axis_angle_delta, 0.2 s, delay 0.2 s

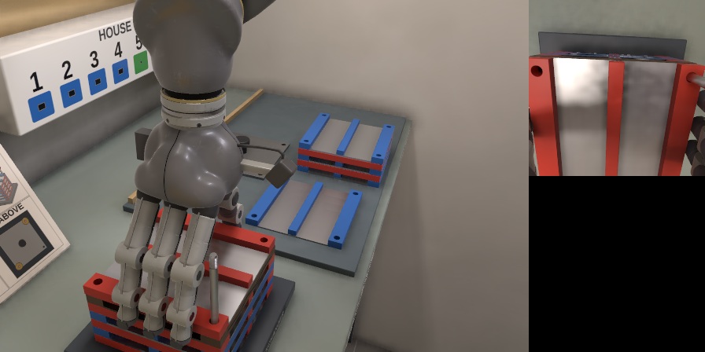R 547 240 108, -1 4 -100, -24 97 4, 152, tips 0 -96 174, 30 90 177, 0 89 178, -30 89 178. Base. Camera 270 530 462, 47 -72 -51, -82 -57 4

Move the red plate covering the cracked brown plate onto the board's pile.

position: -0.1 0.2 -0.1; rotation: 0.79 -0.48 0.39 0.2; gripper: 14.5; thumb: 0.0 1.3 0.5; index: 0.0 -0.8 0.2; middle: 0.0 -0.7 0.2; ring: 0.0 -0.8 0.2
base: 0.0 0.0 0.0
